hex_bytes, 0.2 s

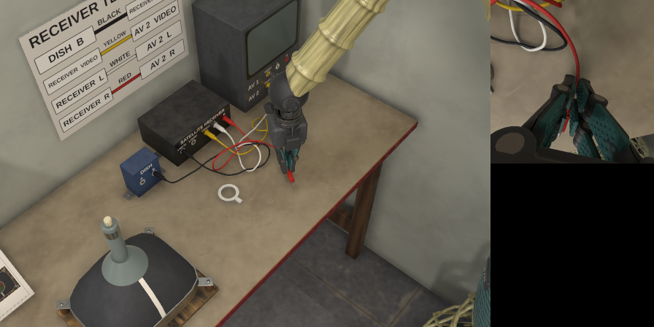R 65 1065 894, 0 100 0, 97 0 24, 5. Base. Camera 1119, -2 77 64, 100 3 0

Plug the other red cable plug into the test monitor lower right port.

8EF8906A87F87E2A78FFA800800800
